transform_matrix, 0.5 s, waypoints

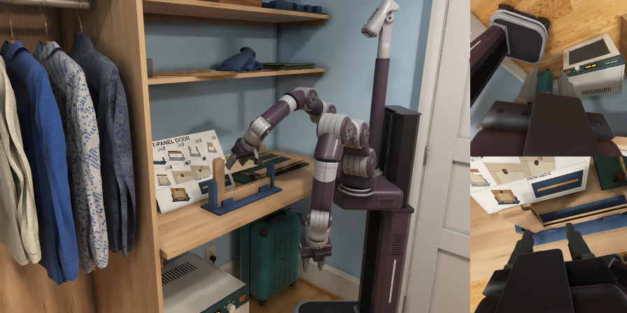R 511 57 1078, 41 -49 -76, -75 -66 2, 62. L 248 383 816, -3 -33 -94, 99 8 -6, 40. Base. Camera 494 1471 1514, 1 -96 -28, -100 -1 -1
right matrix: 0.513 -0.752 0.414 0.511 -0.567 -0.659 -0.494 0.057 0.645 0.019 -0.764 1.078; gripper: 0.062
left matrix: -0.097 0.995 -0.026 0.248 0.940 0.083 -0.331 0.383 -0.327 -0.056 -0.943 0.816; gripper: 0.040
base: 0.000 0.000 0.000

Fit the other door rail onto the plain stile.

right matrix: 0.329 -0.928 0.175 0.453 -0.750 -0.369 -0.549 -0.081 0.574 0.050 -0.817 1.062
left matrix: -0.097 0.995 -0.025 0.249 0.940 0.083 -0.330 0.383 -0.326 -0.056 -0.944 0.816
